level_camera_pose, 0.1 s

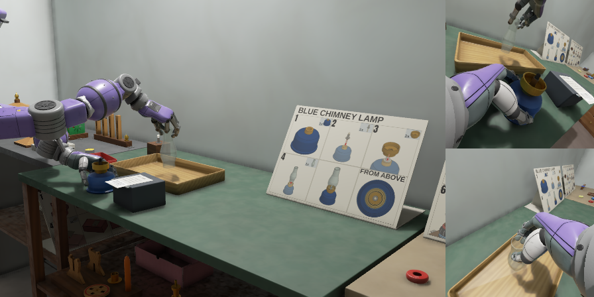R -189 324 1655, 15 87 47, 95 0 -30, 29, tips 15 24 125, 23 68 125, 6 68 126, -10 43 56. L -390 452 1510, 49 55 -68, -81 0 -58, 79, tips 15 1 125, 24 -93 125, 6 -94 125, -10 -42 56. Base. Camera 482, 0 22 97, 100 0 0
R453581664515587547595500470029t500500500i500500500m500500500r500500500 L402613628549555432419500442079t500500500i500500500m500500500r500500500 B500500500

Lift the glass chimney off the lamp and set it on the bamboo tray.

R455586665516586548595499469014t501512498i500496499m500493498 L402613628549555432419500442064t502463497i499520500m500517498
